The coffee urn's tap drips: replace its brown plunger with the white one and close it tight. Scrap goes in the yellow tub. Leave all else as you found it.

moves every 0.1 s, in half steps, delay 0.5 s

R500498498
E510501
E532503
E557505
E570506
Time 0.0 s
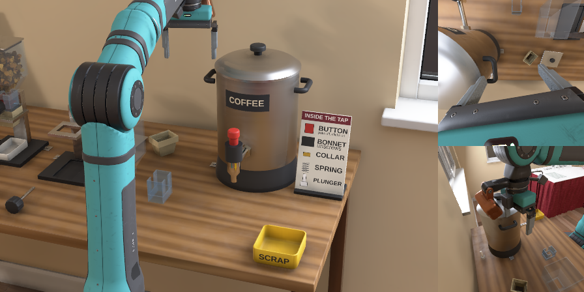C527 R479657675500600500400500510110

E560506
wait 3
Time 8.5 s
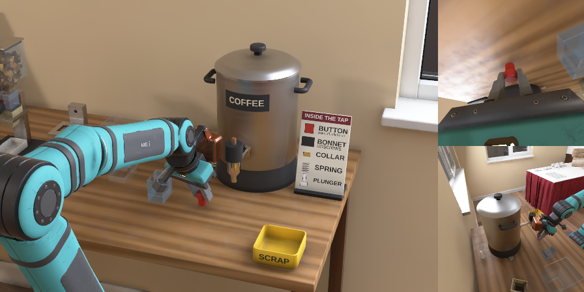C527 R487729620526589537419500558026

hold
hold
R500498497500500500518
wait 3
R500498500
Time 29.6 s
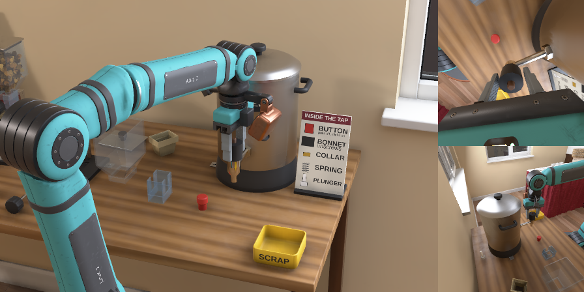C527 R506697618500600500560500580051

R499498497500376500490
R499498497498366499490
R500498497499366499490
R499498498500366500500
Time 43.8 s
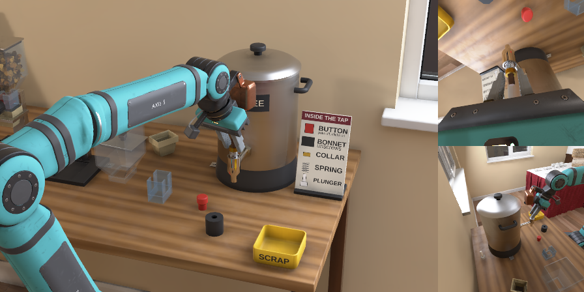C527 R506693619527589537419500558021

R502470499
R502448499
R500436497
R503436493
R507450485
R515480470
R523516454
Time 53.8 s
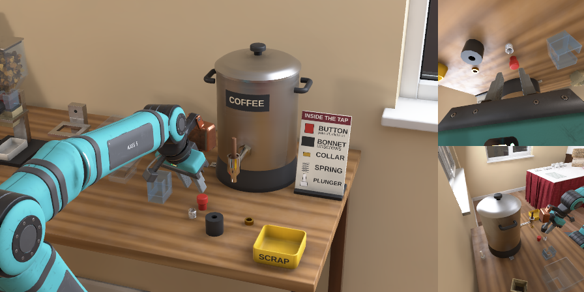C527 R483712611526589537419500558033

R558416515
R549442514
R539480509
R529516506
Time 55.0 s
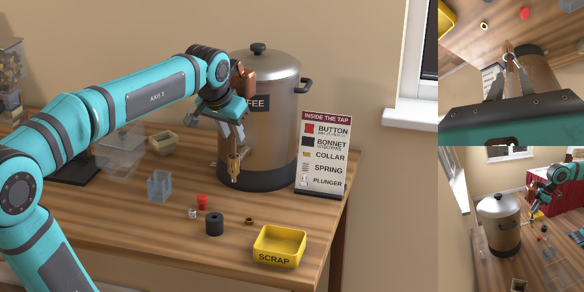C527 R506687618526589537419500558030

R500498497500500500470
hold
hold
hold
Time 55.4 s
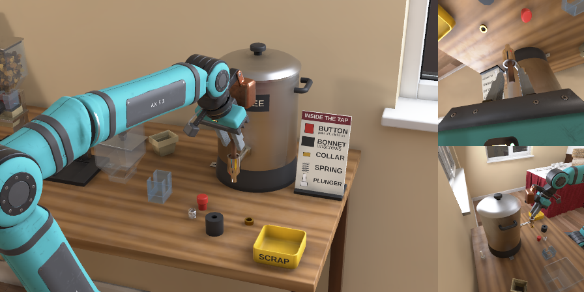C527 R506691618526589537419500558030

hold
hold
R500490500
R500478500
R500462500
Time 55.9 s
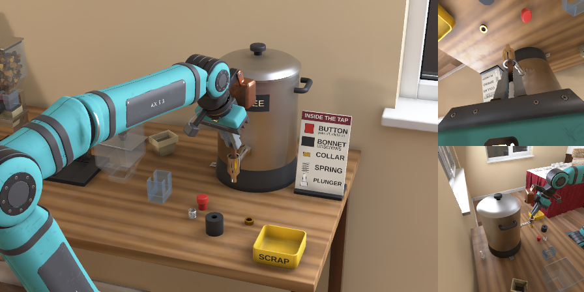C527 R506691618526589537419500558010

R500450497
R501444494
R500436490502502499500
R507454478502506499500
R515484467500510500500
R529522444500516500500
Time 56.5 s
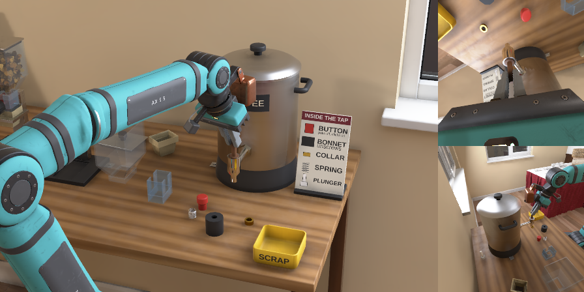C527 R506690618526590536419500558010

R537544427499522498500
R543558409499528498500
R547562404499530498500
R548564400499532499500
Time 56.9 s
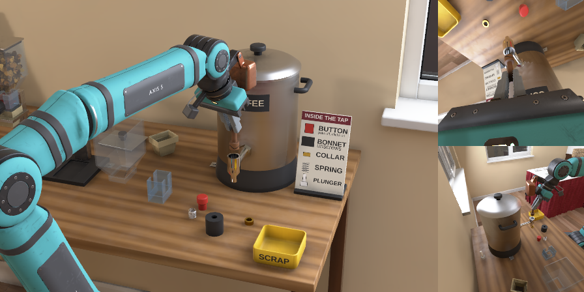C527 R506679617527589537419500559010

R549564400499532499500
R549564399498532499500
R548562401498530499500
R545558407498528499500
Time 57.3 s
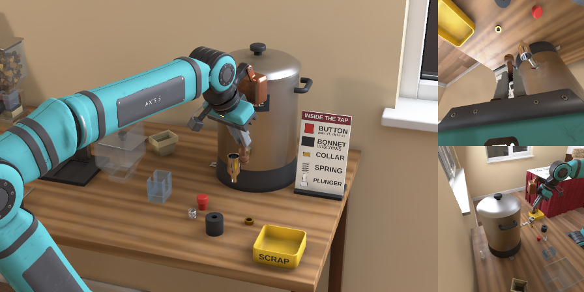C527 R512685605531589533427500568010

R540552416498526499500
R531540437498520499500
R521528457498514499500
R512514477
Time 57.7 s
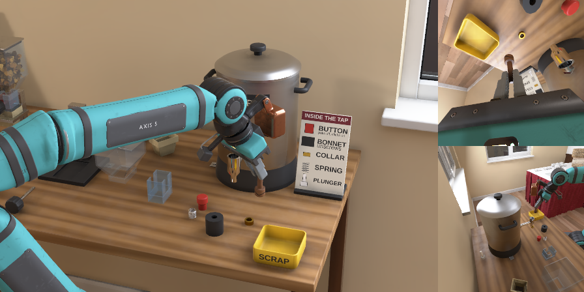C527 R521697588537589527442500581010

hold
hold
hold
R500512500
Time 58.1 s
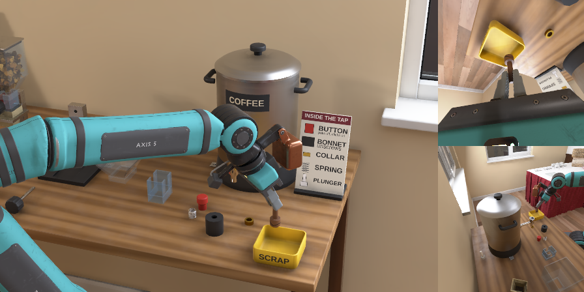C527 R527706574541589521454500589010

R501528498
R501550498
R501562498
R500558500
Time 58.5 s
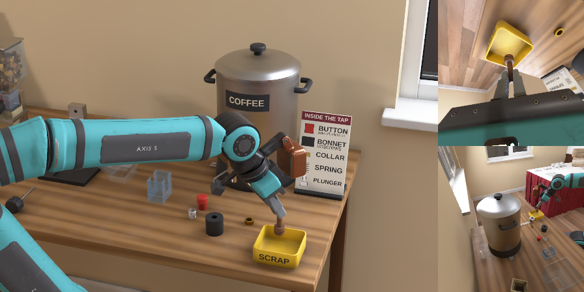C527 R529708570542589519458501591010

R500542500
R499522497
hold
hold
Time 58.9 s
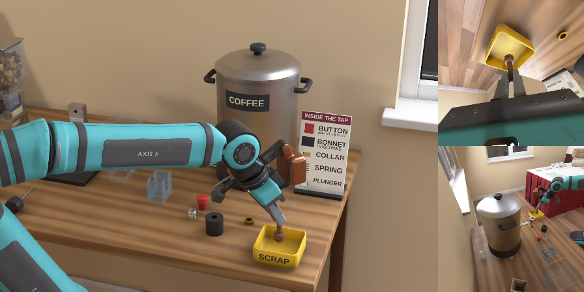C527 R529714570542589519458501591010

hold
R500502500499500502520
hold
hold
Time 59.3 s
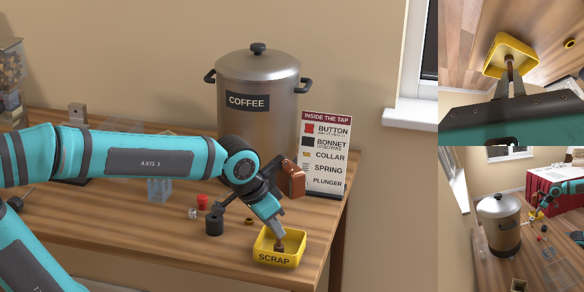C527 R529721570542589519458500591010

hold
R501496498
R501486498
R501470498
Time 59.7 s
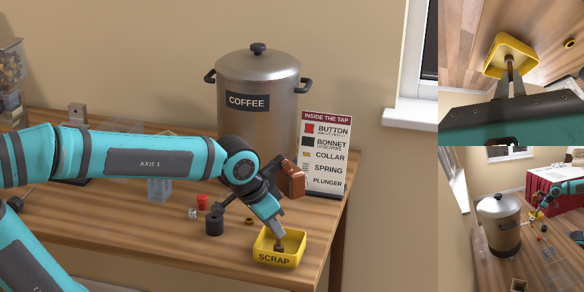C527 R529721570542589519458500591020

R500442500
R498416504
R486400520502502496500
R472400537503502493500
R460422554505502489500
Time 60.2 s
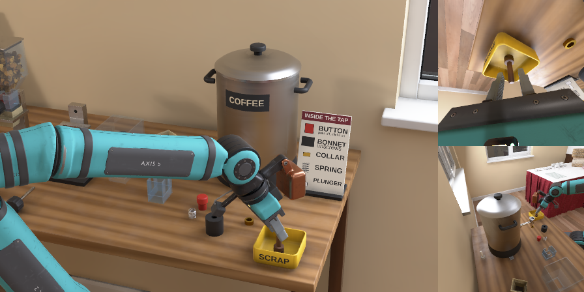C527 R529721570541589519458500591030

R453446564505502489500
R450466572507504490500
R448474573508504488500
R446478573507502488500
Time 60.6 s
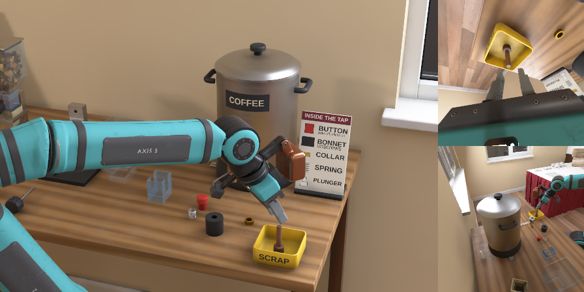C527 R528708571542589519458501591030

R447480573507502488500
R449480574507504490500
R450482577505504489500
R450482579505506489500
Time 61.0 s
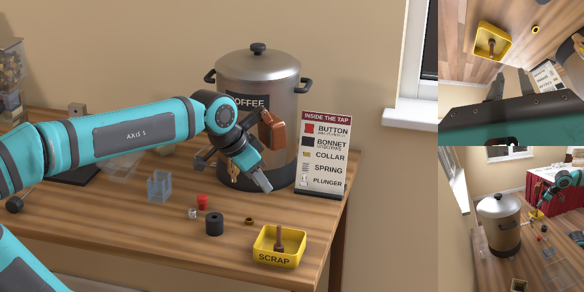C527 R520697582548585520460501592030

R450484583504506489500
R448486589504508489500
R446486599504510489500
R444486608504514489500
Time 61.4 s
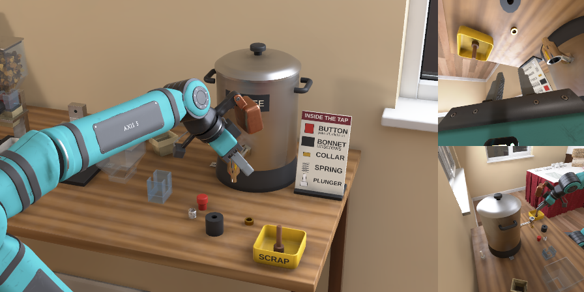C527 R511693595555580522462501593030

R446486615504516489500
R449488616504518489500
R450492617503520488500
R452494616502522490500
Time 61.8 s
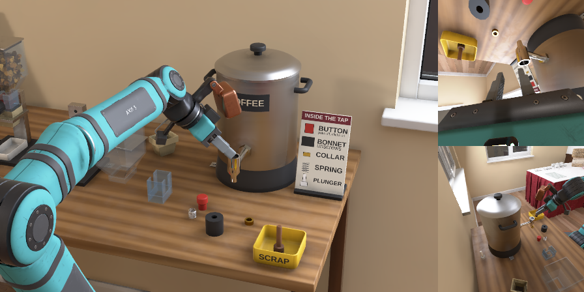C527 R502690610562575522466501594030

R456494617502524490500
R462496619501524492500
R471498621501522490500
R482502621501522490500
